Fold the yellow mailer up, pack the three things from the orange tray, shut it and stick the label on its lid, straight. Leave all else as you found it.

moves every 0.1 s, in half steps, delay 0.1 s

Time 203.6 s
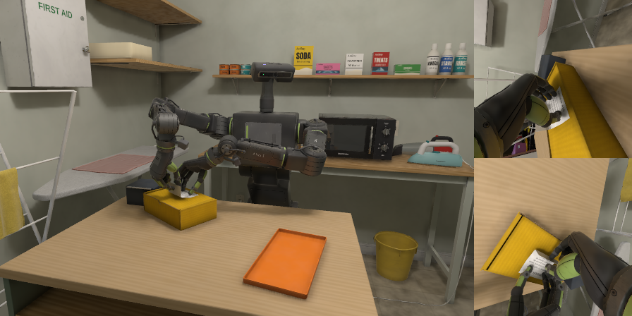C512 R446580511535577553432560458003t515534624i516560625m506544574r490540566l479539560e424521570 L455588521459586468572509431033t513477624i521429625m504429625r487428622l473427609e564559517

R487508493 L502518500i501500501
R485510491 Lt509501501
R485510493i499501501
R485508493
R485506491i499502501 Lt509501501
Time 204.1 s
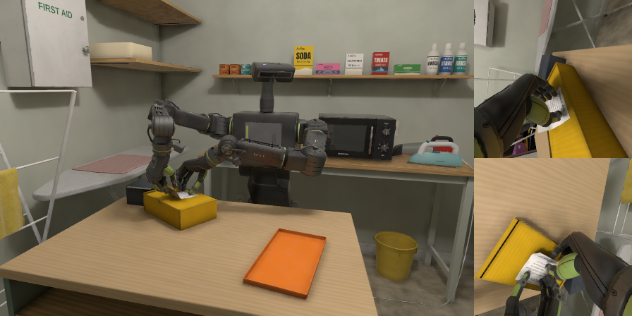C512 R442583509535577553432560458003t515534624i516559625m506544574r490540566l479539560e425523569 L455588521459585468572509431033t514477624i521429626m504429625r487428622l473427609e564559517

R487506489 Lt510501501
R489504489
R489502489i500500499e509498491 Li500499500
R489500489 Lt510501500
R489498487
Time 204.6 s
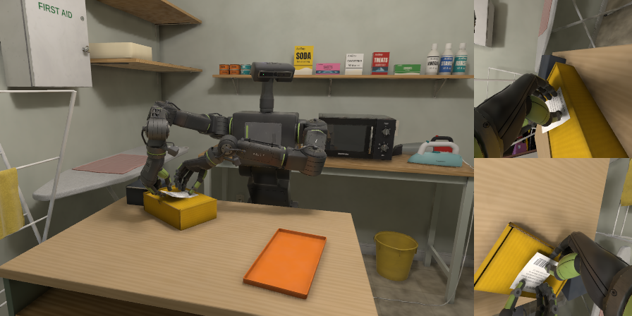C512 R438584505535577553432560458003t515534625i516560625m506544574r490540566l479539560e427524567 L455588521459585468572509431033t514477624i521429626m504429625r487428622l473427609e564559517

R487500489 Lt511502500
R489498489
R491496491 Li500499499
R495498494 L502520500
Lt512501501i499499500
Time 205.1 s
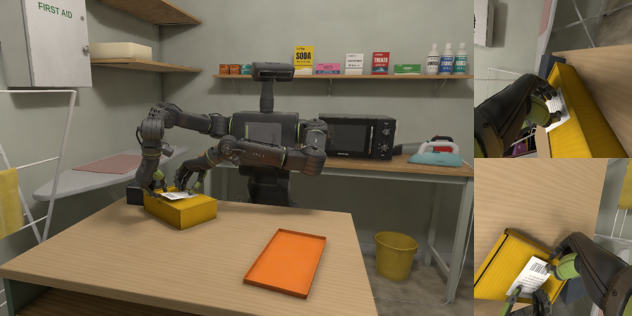C512 R436584503535577553432560458003t515534624i516560625m506544574r490540566l479539560e428525564 L455588521459585468572509431033t514477624i521429625m504429625r487428622l473427609e564559517

hold
Li500501500
hold
hold
R498498500 Lt513502500
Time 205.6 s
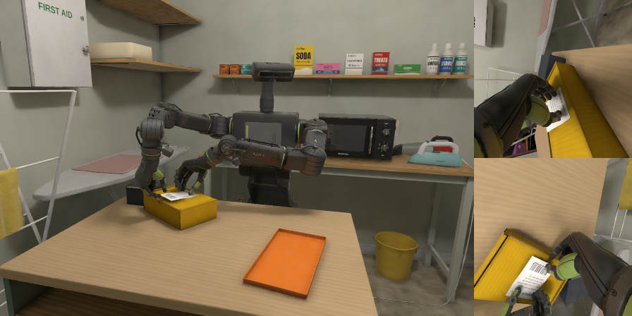C512 R436584503535577553432560458003t515534624i516560625m506544574r490540566l479539560e428525564 L455588521459585468572509431033t514477624i521429625m504429625r487428622l473427609e564559517

hold
hold
Lt513502501
hold
hold
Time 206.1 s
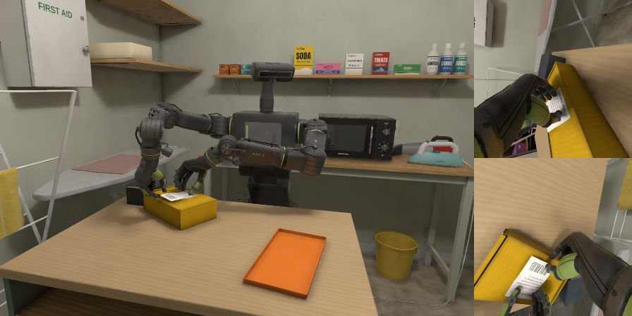C512 R436584503535577553432560458003t515534624i516560625m506544574r490540566l479539560e428525564 L455588521459585468572509431033t514477624i521429625m504429625r487428622l473427609e563559517

R492472503t500487500i500513500
R485444507t500475500i499524500
R478434526i500523500
R476440548 L502520502
R474450569i500505500e454468566 Lt514503500
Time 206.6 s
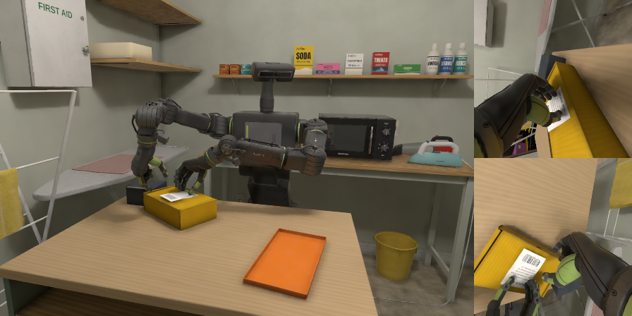C512 R431572508535577553432560458038t515510625i515584625m506544574r490540566l479539560e425520570 L455588521459585468572509431033t515477624i521429625m504429625r487428622l473427609e563558517

R473458583t500498500e449470579
R474464589
R476464590
R476464588
R477466582 Lt514501501
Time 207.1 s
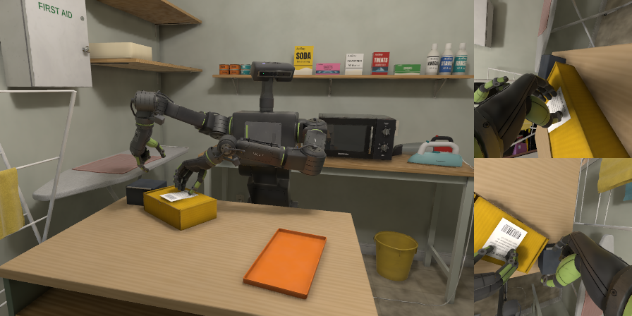C512 R423561534535578552432559458041t515508625i515585625m506544574r490540566l479539560e411515593 L454588521459585468572508431034t515478624i521429625m504429625r487428622l473427609e563558517

R486478551
hold
hold
Lt514500500
L504520500
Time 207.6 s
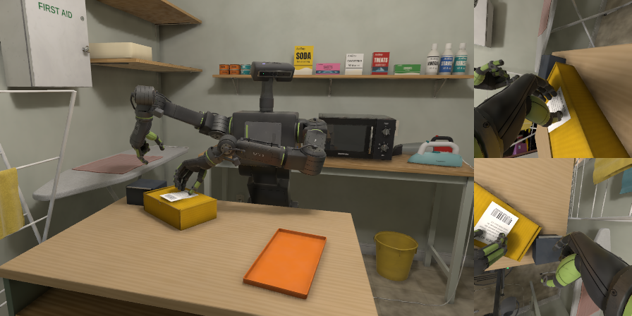C512 R422559538535577553432560458041t515508625i515585625m506544574r490540566l479539560e409515598 L454588521459585468572509431033t515477624i521429625m504429625r487428622l473427609e563558517

hold
L502512502507500493500
L502502502513500483500
L502498502518502474500
L500500502520502472500
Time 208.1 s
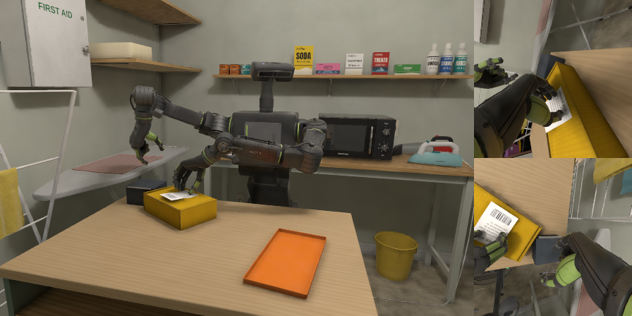C512 R421559538535577553432560458041t515508625i515585625m506544574r490540566l479539560e409516598 L454587521471593475572504431034t520478625i521429625m504429625r487428622l473427609e559555518

L498504498516502481500t509501500
L491506491509500491500t506501500
L487504485
L484506481
L480506478t499500500
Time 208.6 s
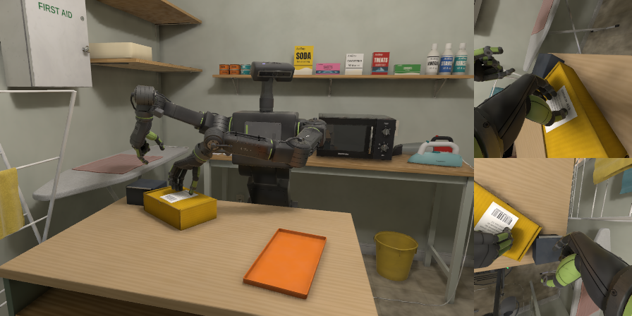C512 R422559538535577553432560458041t515508625i515585625m506544574r490540566l479539560e409515598 L451587518478596481572503431034t528478624i521429625m504429625r487428622l473427609e550552522

L480504478t496500500
L480504478t494501500
L482502479t493501501
L484502479t492501501
L484500481t491500501
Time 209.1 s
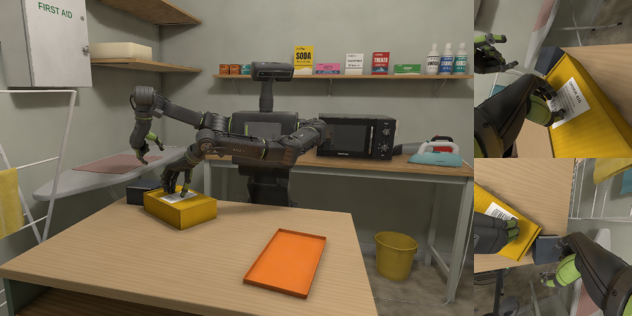C512 R422559538535577553432560458041t515508625i515585625m506544574r490540566l479539560e409515598 L446588513478596481572503431034t521478625i521429625m504429625r487428622l473427609e542551526

L482500481t491500500
L482498481t492499499
L483498483t498499499
L487500487t502500499
L495500494t503500500
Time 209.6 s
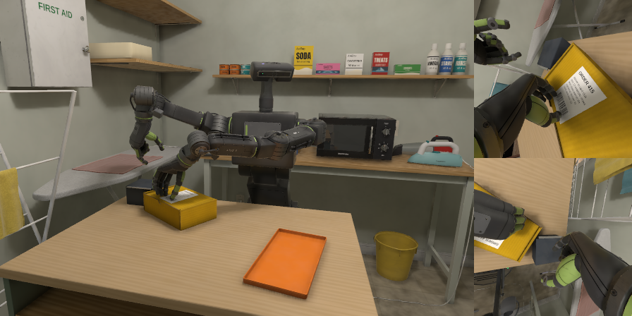C512 R422559538535577553432560458041t515508625i515585625m506544574r490540566l479539560e409515599 L440588508477596481572503431033t513477624i521429625m504429625r487428622l473427609e532547533

hold
hold
hold
hold
L504500504494498505500
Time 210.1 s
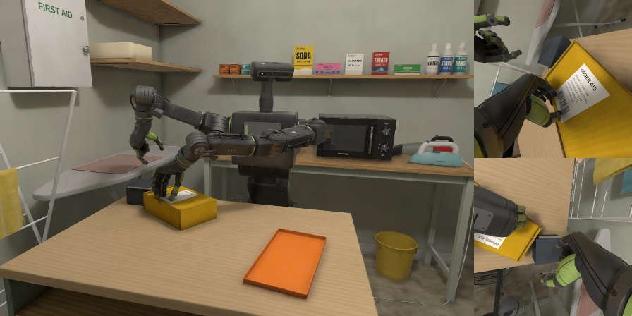C512 R422559538535577553432560458041t515508625i515585625m506544574r490540566l479539560e409515598 L440588507477595480572503431033t514477624i521429625m504429625r487428622l473427609e531547534

L509506507485494515500
L515508507485494517500
L512510505t501500500i500499501
L506508503
L502506504500500498500
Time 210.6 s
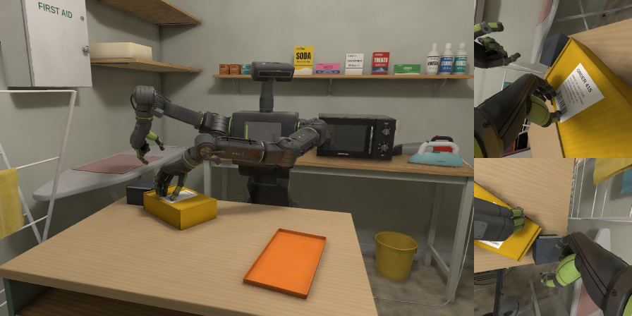C512 R422559538535577553432560458041t515508625i515585625m506544574r490540566l479539560e409515598 L441589508469591472574505433033t514477624i520429625m504429625r487428622l473427609e542553526

R500498502 Lt502501500
hold
Lt503500500i502499500
Li502498501
hold
L508506505
L515506511t502500501
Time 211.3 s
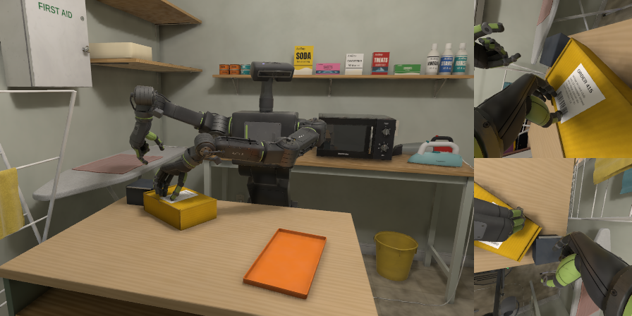C512 R422559538535577553432560458041t515508625i515585625m506544574r490540566l479539560e409515598 L441588509469591472574505433034t515478624i521429626m504429625r487428622l473427609e543553526

L519506516i502498500
L522506518
L522506518
L522506518t502500500
L522506518i501500500
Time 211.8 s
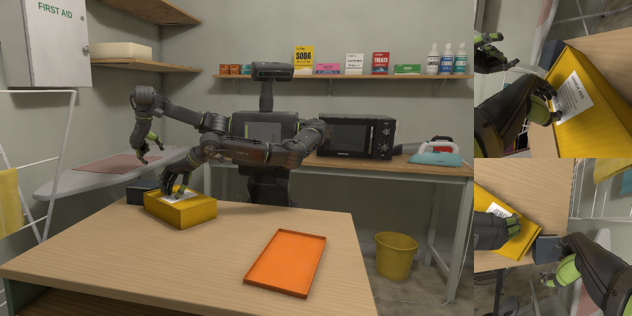C512 R422559538535577553432560458041t515508625i515585625m506544574r490540566l479539560e409515599 L445588512469591472574505433034t515477625i522428625m504429625r487428622l473427609e549555522

L520506518
L520506518
L519506516i500501500
L517506513
hold
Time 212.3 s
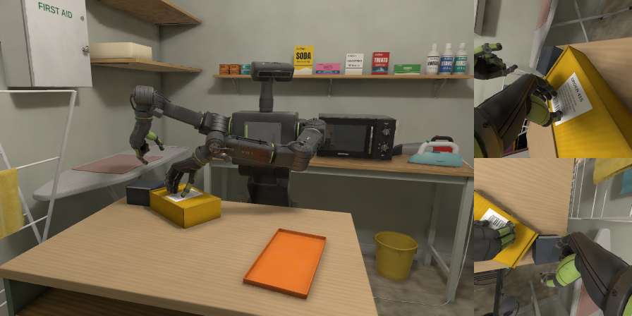C512 R422559538535577553432560458041t515508625i515585625m506544574r490540566l479539560e409515599 L449588516469591472574505433034t515477625i521428625m504429625r487428622l473427609e554556520

L506504503
Lt503500499
hold
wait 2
L504476502t501514500i501487500m500487500r500488500l500487500e498474498
L506452501t501529500i501471499m500478501r500477500l500479498e501444494
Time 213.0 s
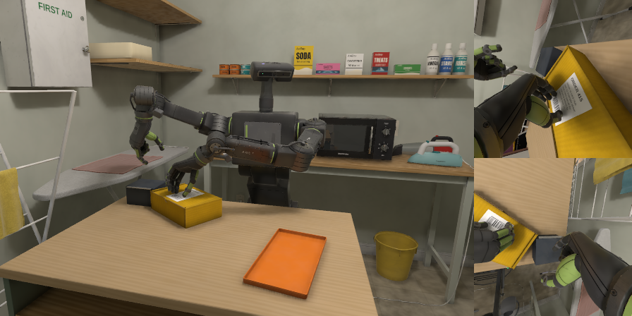C512 R422559538535577553432560458041t515508625i515585625m506544574r490540566l479539560e409515599 L450585516470591472574504433047t517484624i522422626m504422625r487422622l472419610e554554520

L516436495t499527500i500474499m500479501r500478500l500478496e511428489
L529438487i499485500m500482500r500484499e523442488
L552444475t498506500i499496500m500490499r500491500l500493497e539468485
L571454466r500495500e559480483
L581466459
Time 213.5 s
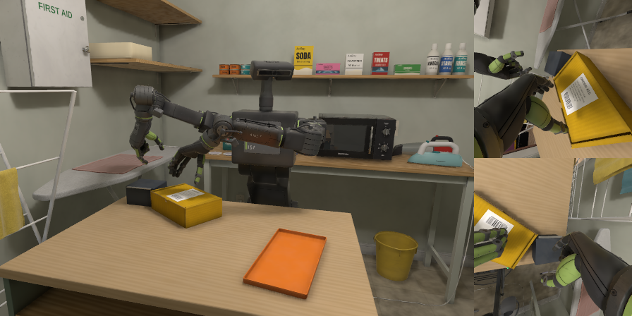C512 R422559538535577553432560458041t515508625i515585625m506544574r490540566l479539560e409515599 L462571510470591472574504433092t515507624i521400625m504400625r487400622l472400605e564541516

L583466461t500499500
L581464461
L581468461
L581468461
L577468463e556488499
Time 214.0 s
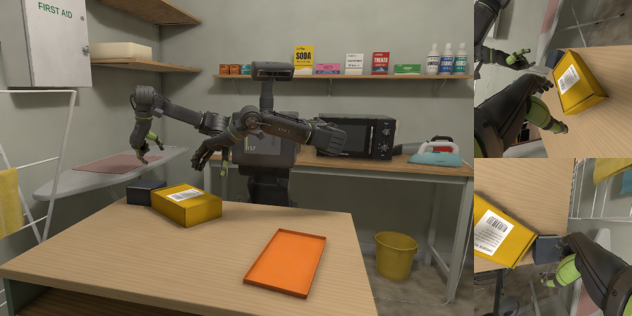C512 R422559538535577553432560458041t515508625i515585625m506544574r490540566l479539560e409515599 L484563499470591472574504433091t515506624i521400625m504400625r487400622l472400605e581540513

L548480478
L517492492
hold
hold
hold
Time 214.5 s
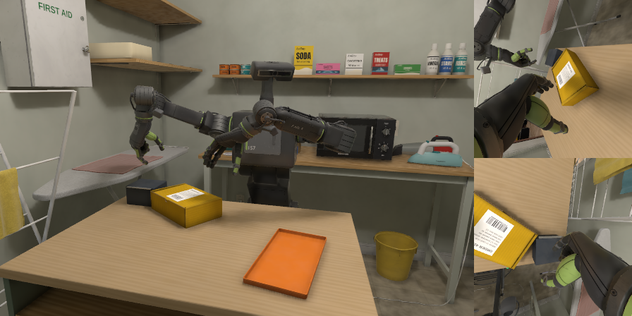C512 R421559538535577553432560458041t515508625i515585625m506544574r490540566l479539560e409515599 L487561497470591472574504433091t515506624i521400625m504400625r487400622l472400605e586538513

hold
hold
hold
hold
hold
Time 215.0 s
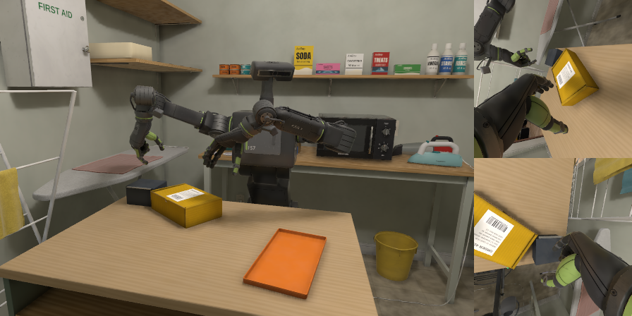C512 R422559538535577553432560458041t515508625i515585625m506544574r490540566l479539560e409515599 L488561497470591472574504433091t515506624i521400625m504400625r487400622l472400605e586538513

hold
hold
hold
hold
hold
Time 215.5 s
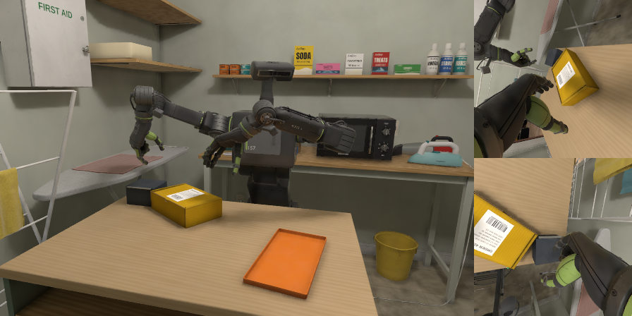C512 R422559538535577553432560458041t515508625i515585625m506544574r490540566l479539560e409515599 L488561497470591472574504433091t515506624i521400625m504400625r487400622l472400605e586538513

done
